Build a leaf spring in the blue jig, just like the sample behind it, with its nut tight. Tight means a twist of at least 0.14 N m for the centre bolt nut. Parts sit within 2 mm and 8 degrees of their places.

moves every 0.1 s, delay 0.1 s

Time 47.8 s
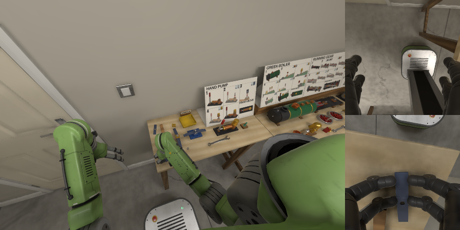C551 R491697326499600505413502452014t518484630i518514630m482515630r482484631e546643260 L424656298499600499594501534126t518574647i518426647m482426647r482574647e451617235

R507499486
R507500488
R505500491
R503500495
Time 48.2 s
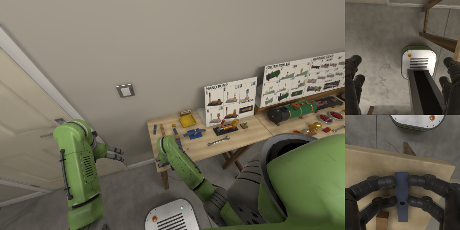C551 R493697321499600505413502452014t518484630i518514630m482515630r482484630e549643256 L424656298499600499594501534126t518574647i518426647m482426647r482574647e450617235

hold
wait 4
R501500499
hold
hold
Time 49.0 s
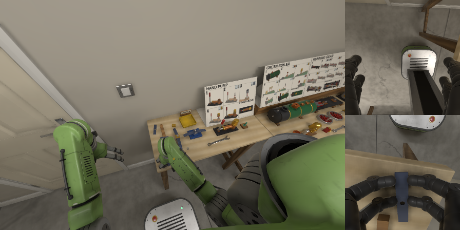C551 R494697320499600505413502452014t518484630i518514630m482515630r482484630e549643256 L424656298499600499594501534126t518574647i518426647m482426647r482574647e451617235

R501499499t500501500i500498499m500498499r500503499
Rt500500501i500499500m500499500r500501500
R501498499t500499500i500501500m500501500r500499500
R500496499t500498500i500502500m500502500r500498500
R499491499499500500500t500497500i500503500m500503500r500497500
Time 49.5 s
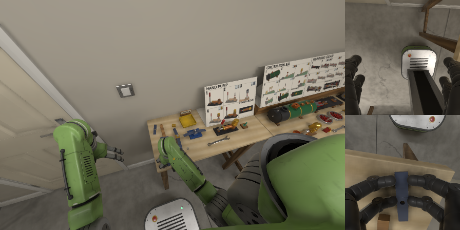C551 R494697320499600505412502452016t518483630i518515630m482515630r482483631e549643256 L424656298499600499594501534126t518574647i518426647m482426647r482574647e451617235

R498486501t500494500i500508500m500508500r500493500e495493505
R496486508497500498500
R493489515494500497500r500496500
R492494515
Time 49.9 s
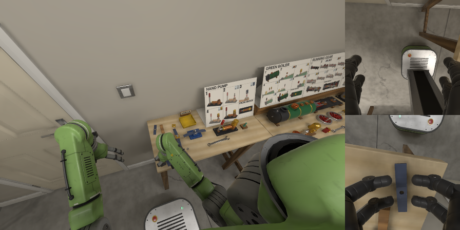C551 R492693324502600499413501452029t518477630i518522630m482522630r482477631e544641262 L424657298499600499594501534126t518574647i518426647m482426647r482574647e450618235

R494497511
R498499505
R500499501
hold
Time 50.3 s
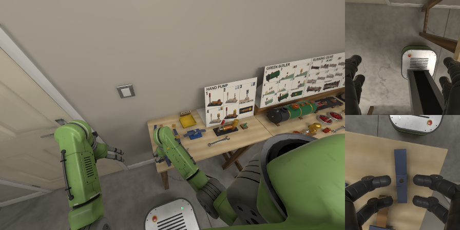C551 R490692326502600498413501452030t518477630i518523630m482523630r482477631e542640264 L424657298499600499594501534126t518574647i518426647m482426647r482574647e451618234

hold
R502507499
R503514499500499500500
R502514499
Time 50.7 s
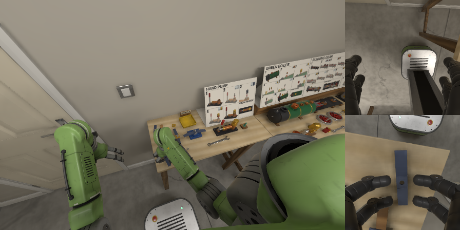C551 R491695327502600498413501451030t518477630i518523630m482523630r482477631e542641264 L424657298499600499594501534126t518574647i518426647m482426647r482574647e451618235

R502511498500500500500
R501506498
hold
hold
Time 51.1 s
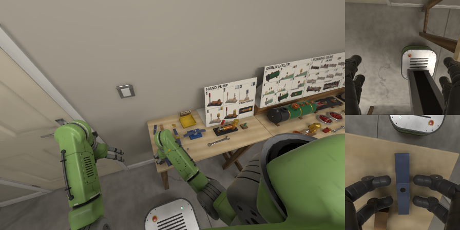C551 R491698326502600498413501451030t518477630i518523630m482523630r482477631e542642264 L424657298499600499594501534126t518574647i518426647m482426647r482574647e451618235

R501499500
Rt500504500i500498500m500497500r500503500
R500500500t500506500i500495500m500495500r500505500
R499501500r500505500
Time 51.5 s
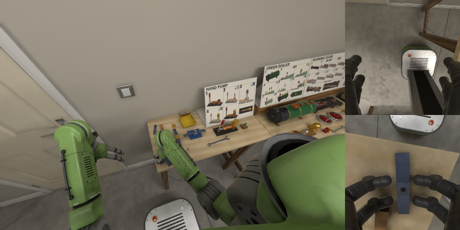C551 R491698326502600498413501451025t518480630i518521630m482521630r482479631e542642264 L424657298499600499594501534126t518574647i518426647m482426647r482574647e451618235

Ri500496500m500495500r500505500
Rt500502500i500496500m500495500r500505500
Ri500496500m500495500r500505500
Rt500503501i500496501m500495500r500505500
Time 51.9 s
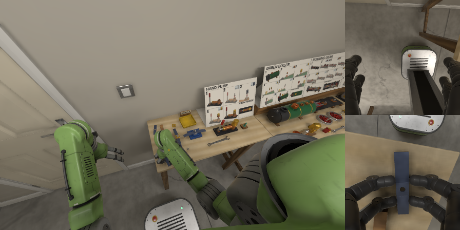C551 R491699327502600498413501451016t518484630i518516630m482516631r482484631e542642264 L424657298499600499594501534126t518574647i518426647m482426647r482574647e451618235

Rt500503501i500495501m500501500r500500499
Rt500499500i500499500m500499499r500502499
Rt500501498i500496497m500495497r500505497
Rt500502497i500494496m500493497r500506497
Ri500495497
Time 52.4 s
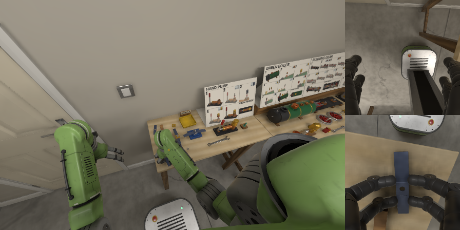C551 R491698327502600498413501451014t518484630i518515630m482515630r482485630e542642264 L424657298499600499594501534126t518574647i518426647m482426647r482574647e451618235

Rt500502499m500494498
R500499500
R500495500
R501484500
R505474502500497500500r500507497
R518470513500484500500
